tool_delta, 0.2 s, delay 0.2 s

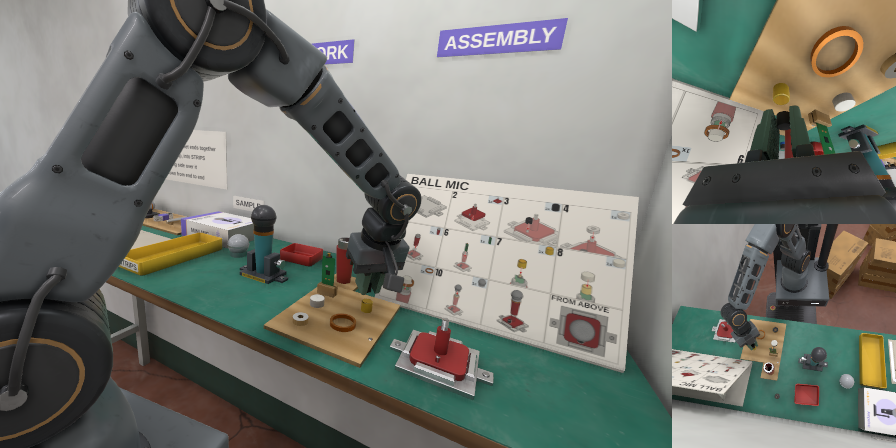R 79 253 548, -9 95 30, -95 1 -31, 17. Base. Camera 319, 2 25 97, 100 -7 0

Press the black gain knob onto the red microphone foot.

R549486462510501532484 B500500500
